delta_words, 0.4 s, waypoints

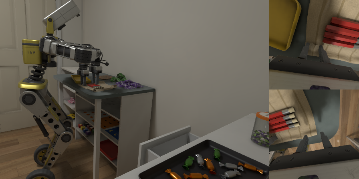R -266 271 1303, 0 100 0, 64 0 -77, 43. L -398 328 1468, 0 100 0, 64 0 -76, 33. Base. Camera 1142, 2 23 97, 100 -7 0

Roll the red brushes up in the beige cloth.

R right 0 L down 2 tipaway 0 close 3 B500500500
